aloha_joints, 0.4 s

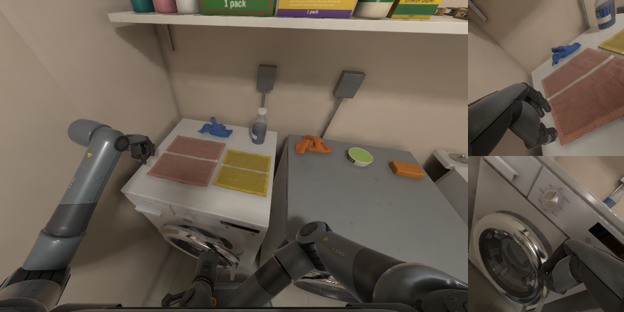R joints 38 8 -114 100 -3 -101 129, 246 100 682, 7 0 -100, 99 -10 7, 0, tips 16 41 123, 24 52 125, 6 50 124, -13 51 121. L joints 11 41 2 115 41 -84 10, 565 351 945, 0 0 -100, -99 15 0, 31, tips 17 -23 123, 26 -71 125, 6 -70 124, -15 -71 121. Torso joints 643. Base. Head 0 46. Camera 131 0 1399, 70 0 -72, 0 -100 0
[0.194, 0.712, 0.039, 2.009, 0.711, -1.466, 0.179, 0.32, 0.017, -0.023, 0.123, 0.026, -0.071, 0.125, 0.006, -0.070, 0.124, -0.015, -0.071, 0.121, 0.668, 0.145, -1.997, 1.749, -0.052, -1.760, 2.252, 0.00, 0.016, 0.041, 0.123, 0.024, 0.052, 0.125, 0.006, 0.050, 0.124, -0.013, 0.051, 0.121, 0.643, 0.000, 0.000, 0.000, -0.001, 0.801]

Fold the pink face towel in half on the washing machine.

[0.193, 0.712, 0.039, 2.009, 0.710, -1.465, 0.179, 0.33, 0.017, -0.023, 0.123, 0.026, -0.071, 0.125, 0.006, -0.071, 0.125, -0.015, -0.071, 0.121, 0.472, 0.070, -2.092, 1.394, -0.320, -1.715, 2.336, 0.00, 0.017, 0.044, 0.122, 0.024, 0.049, 0.124, 0.006, 0.049, 0.123, -0.013, 0.052, 0.120, 0.643, 0.000, 0.000, 0.000, -0.001, 0.801]
